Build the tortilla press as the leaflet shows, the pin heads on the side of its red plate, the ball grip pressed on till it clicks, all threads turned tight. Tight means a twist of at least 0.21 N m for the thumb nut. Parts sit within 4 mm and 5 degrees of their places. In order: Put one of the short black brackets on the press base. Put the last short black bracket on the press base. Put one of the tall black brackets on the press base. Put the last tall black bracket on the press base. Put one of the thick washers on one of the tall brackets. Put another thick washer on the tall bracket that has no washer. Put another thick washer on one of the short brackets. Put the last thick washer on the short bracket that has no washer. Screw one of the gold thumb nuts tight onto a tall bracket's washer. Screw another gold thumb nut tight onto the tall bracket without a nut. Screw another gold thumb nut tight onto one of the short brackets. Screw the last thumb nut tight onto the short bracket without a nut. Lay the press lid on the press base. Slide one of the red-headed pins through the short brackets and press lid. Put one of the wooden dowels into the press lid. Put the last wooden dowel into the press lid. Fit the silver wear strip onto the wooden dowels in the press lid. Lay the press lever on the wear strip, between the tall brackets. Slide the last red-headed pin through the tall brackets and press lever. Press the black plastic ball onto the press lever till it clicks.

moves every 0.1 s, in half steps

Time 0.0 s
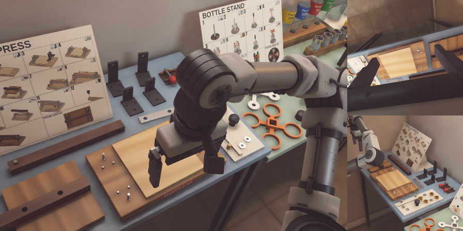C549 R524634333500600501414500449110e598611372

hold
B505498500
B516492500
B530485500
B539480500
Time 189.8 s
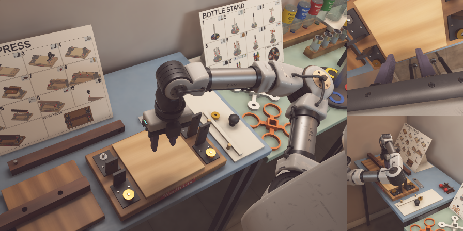C549 R520678384499600500587500549042e608636401

R581502601502426500500e591502459
R581500601502426498500e581500459
R581500601500424498500e571490457
R581500601500424500500e556498463
R579502599502426500500e546498467
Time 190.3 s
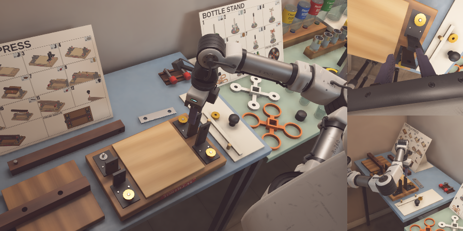C549 R542678412499600500535500594042e629636389

R579506599502426500500e536500472
R577520595502424500500
R571546589500424498500
R555574573500428498500
R537598548502434500500
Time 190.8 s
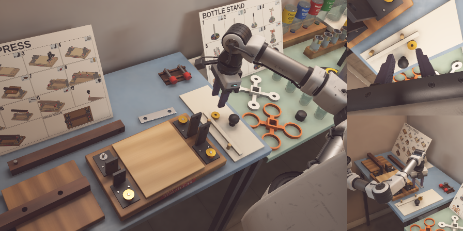C549 R562687436500600500467500594042e636644386

R522598526502452500500
R508576512
R500546504502494500500
hold
R500504498
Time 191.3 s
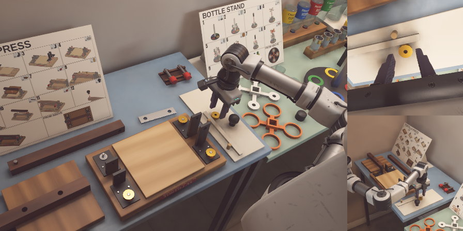C549 R565704440499600501447499585042e638653385

hold
R500500500
R498506500
R496516500
R496522500
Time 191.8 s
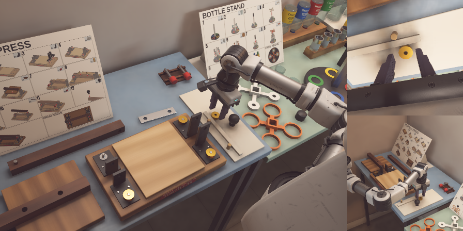C549 R565706440499600501447499585042e638654385

R498522500
R500516500
hold
hold
hold
R500500500500500498479
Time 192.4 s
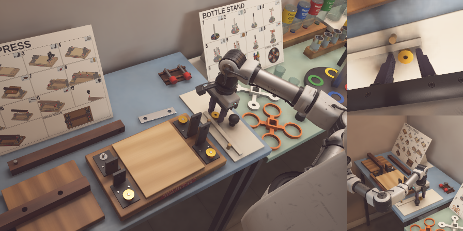C549 R564709440499600501447499585042e638656385

hold
R500500500500500500500
hold
hold
hold
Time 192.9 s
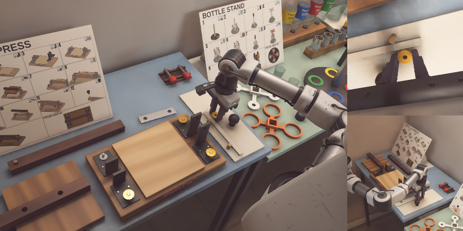C549 R564709440500600501447499585027e637656386

R498486500
R494462498500498500500
R476444486500480500490
R446440467500452500500
R423452453500434500500
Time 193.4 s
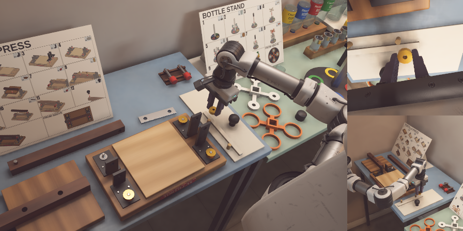C549 R561701438500600501438499578027e635650388

R411472445498428500500
R405488441498426500500
R403494441500426500500
R403496441500428500500e432504539
R403496441500428500500e430506537
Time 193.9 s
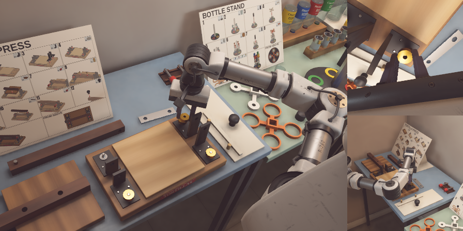C549 R533695421500600501401500514027e620648397

R403498441500426500500e424502535
R405496441500426500500e416504533
R405496441498428500500e410502529
R405498441498428500500
R403498441500428502500
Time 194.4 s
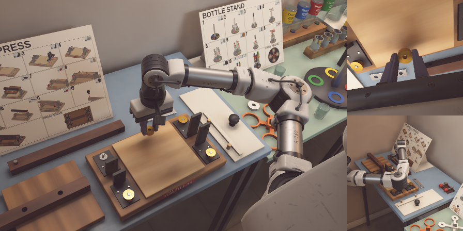C549 R509694406500600501412500453027e596649406

R403496441500428502500
R405498441500430500500
R409500443500430500500
R425506453500442502500
R448514469500462502500
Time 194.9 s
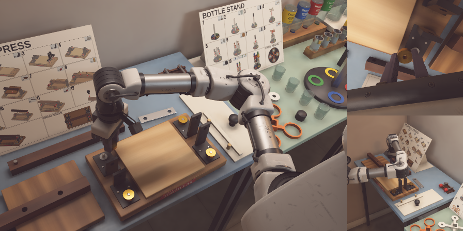C549 R481694389500600500465500406027e569648407

R472514484500478502500
R490506492
R498500498
hold
hold
R500504500
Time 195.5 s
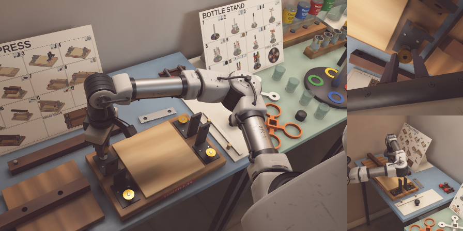C549 R477696386499600500474500403027e566649407

R500510500
R500512500
R500510502
R500510500
R500512500
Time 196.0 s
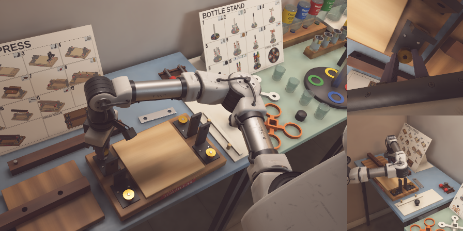C549 R477699387499600500474500403027e566651407

R500512500
R500508500498508500500
R500504502498546500500
R500504502500584500500
R500504502500604500500
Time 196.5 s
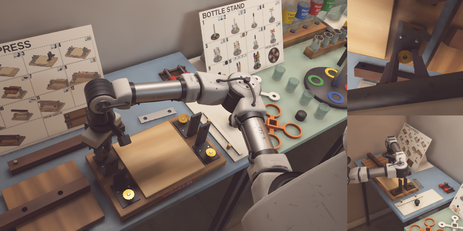C549 R477700386499600500444500417027e566651407

R500504502500608500500e500502500
R500504502500608500500
R500504502500610500500
R500504502500610500500
R500504500500608500500
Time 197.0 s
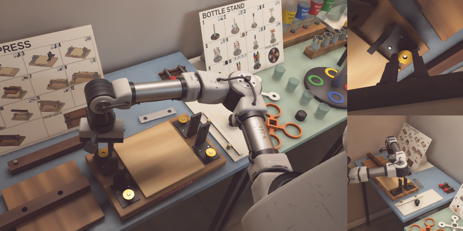C549 R477700386499600500400499504027e566649407

R500504500500608500500
R500504500500610500500
R500504500500610500500
R500504500500608500500
R500504500500608500500e502496500
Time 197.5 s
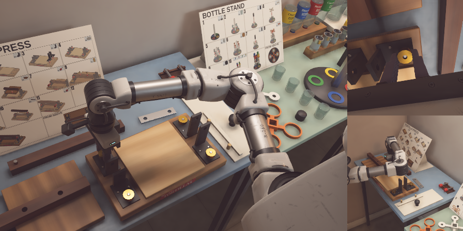C549 R477700386499600501451499587027e566646407

R500504500500610500500
R500504500500610500500
R500504500500608500500
R500504500500608500500
R500504500500608500500
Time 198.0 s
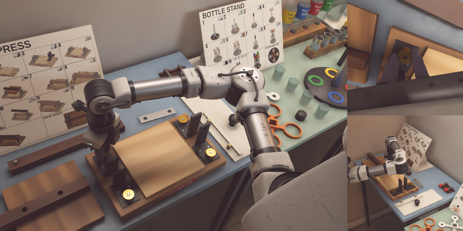C549 R477700386499600500549500587027e566643406

R500504500500608500500
R500504500500610500500e500496500
R500504500500610500500
R500504502500608500500
R500504502500608500500
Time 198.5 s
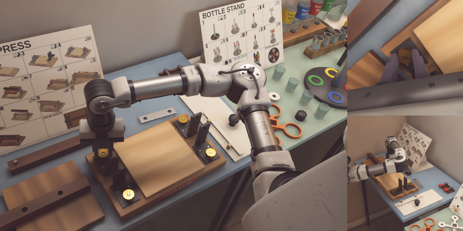C549 R477700386499600500600501504027e566640406

R500504502500610500500
R500504502500610500500
R500504502500600500500
R500504502500562500500
R500504502500524500500
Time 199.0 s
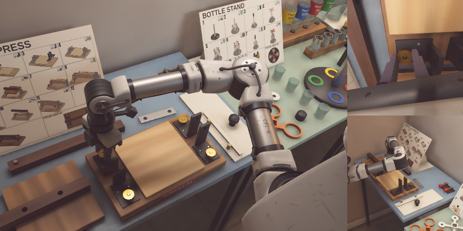C549 R477700386499600500567501426027e566636405

hold
hold
R500504502500500500510
R500504502500500500509
hold
hold
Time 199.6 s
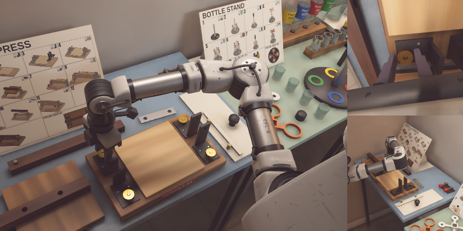C549 R477701386499600500565501424036e566636405

R500500500500492500500
R500500498500454500500
R500500498500412500500
R500498500500392500500
R500498500500388500500e502522504
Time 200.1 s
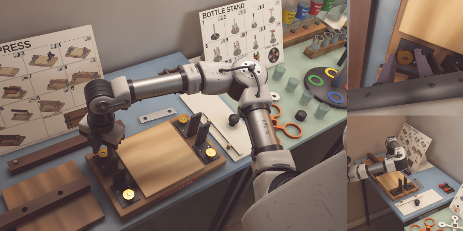C549 R477701386499600500595501470036e566638406

R500498500502388500500
R500500500502388500500
R500500498500388500500
R500500500500390500500
R500500500500390500500
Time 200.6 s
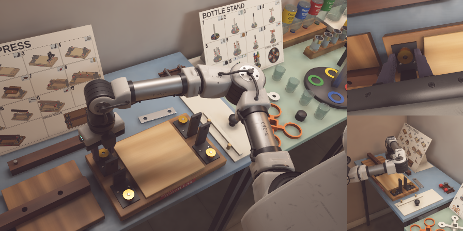C549 R477701386499600501579500561036e566643406

R500500500500388500500
R500500500500388500500e500518502
R502500500500388500500
R500500500500388500500
R500500500502390500500
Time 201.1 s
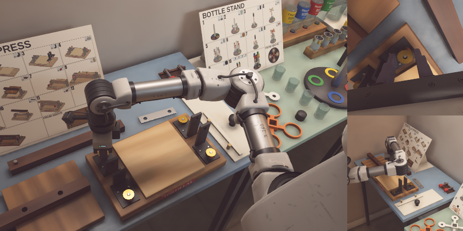C549 R477700386499600501476499597036e566646407

R500500500500390500500
R500500500500388500500
R500502502500388500500
R500500500500388500500e500518502
R500500500500390500500
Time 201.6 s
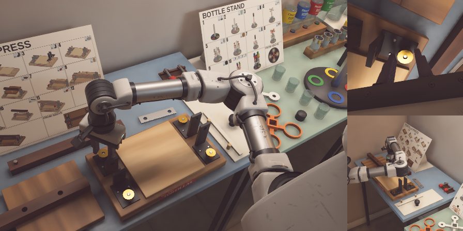C549 R478700387498600500404498527036e566649407

R500500500500390500500
R500502500502388498500
R500500500502388500500
R500500500500388500500
R500500500500388498500e498510500
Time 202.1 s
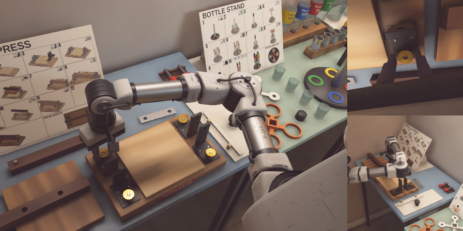C549 R478700387499600500429499429036e566651407

R498500500500390498500
R498500500500398500500
R500498500500436500500
R502500500500476500500
hold
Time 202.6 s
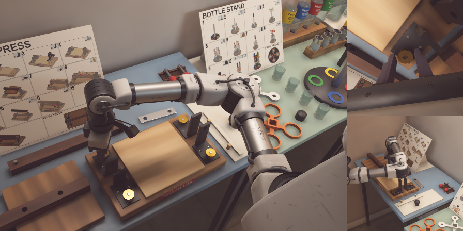C549 R477700387499600500493500400036e566652407

hold
R500500500500502500485
hold
hold
hold
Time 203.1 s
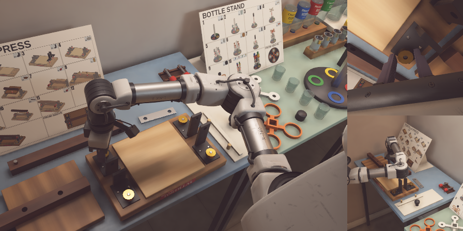C549 R477701387499600500493500400028e566652407

hold
hold
R500500500500508500500
R500500500500548500500
R500500502500590500490
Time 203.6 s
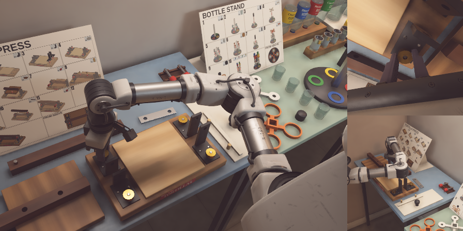C549 R477701386499600500468500405027e566652407

R500500502500608500500
R500500500500612500500e500498500
R500500500500614500500
R500500500500614500500
R500500500500614500500
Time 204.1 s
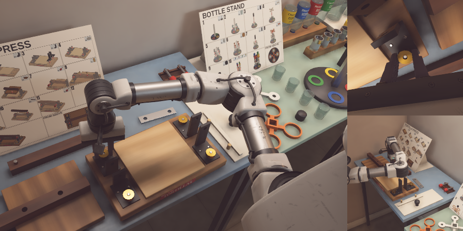C549 R477701386499600500402499482027e566650407

R500500500500614500500
R500500500500614500500
R500500500500614500500
R500500500500614500500e502496500
R500500500500614500500
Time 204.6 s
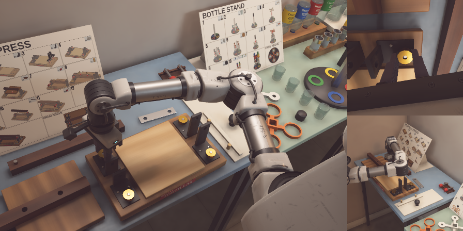C549 R477701386499600501438499579027e566648407

R500500500500614500500
R500500500500614500500
R500500500500614500500
R500500500500614500500
R500500500500614500500
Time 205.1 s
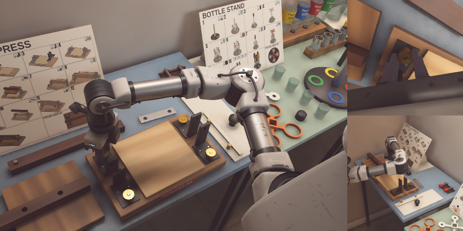C549 R477701386499600500540500592027e566644407

R500500500500614500500
R500500500500614500500e504494500
R500500500500614500500
R500500500500612500500
R500500500500612500500
